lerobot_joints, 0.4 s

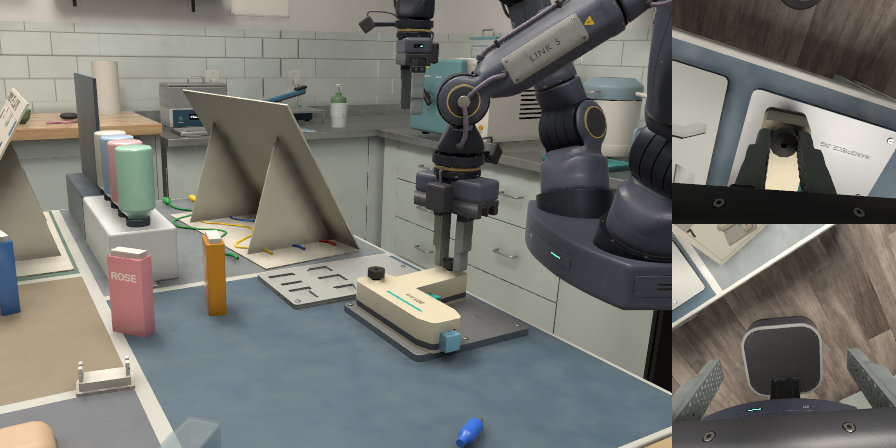R joints -29 28 6 80 -19 85 38, 444 -42 1102, 0 0 -100, 0 -100 0, 110. L joints 26 24 19 104 -34 55 -131, 438 314 915, 0 0 -100, -62 79 0, 23. Torso joints 495. Base. Camera 652 1169 1195, -6 -96 -26, -100 5 2
{"right_j1.pos": -28.5, "right_j2.pos": 27.5, "right_j3.pos": 6.1, "right_j4.pos": 79.6, "right_j5.pos": -19.4, "right_j6.pos": 85.0, "right_j7.pos": 37.9, "right_grip.pos": 100, "left_j1.pos": 25.9, "left_j2.pos": 23.8, "left_j3.pos": 18.8, "left_j4.pos": 103.7, "left_j5.pos": -33.8, "left_j6.pos": 55.2, "left_j7.pos": -130.6, "left_grip.pos": 21, "t1.pos": 494.8, "forward.pos": 0.0, "left.pos": 0.0, "turn_left.pos": 0.0}

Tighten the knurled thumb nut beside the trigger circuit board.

{"right_j1.pos": -28.6, "right_j2.pos": 27.5, "right_j3.pos": 6.1, "right_j4.pos": 79.6, "right_j5.pos": -19.4, "right_j6.pos": 85.0, "right_j7.pos": 38.0, "right_grip.pos": 100, "left_j1.pos": 26.3, "left_j2.pos": 23.9, "left_j3.pos": 19.4, "left_j4.pos": 103.5, "left_j5.pos": -33.9, "left_j6.pos": 55.5, "left_j7.pos": -134.1, "left_grip.pos": 34, "t1.pos": 494.8, "forward.pos": 0.0, "left.pos": -0.1, "turn_left.pos": 0.0}
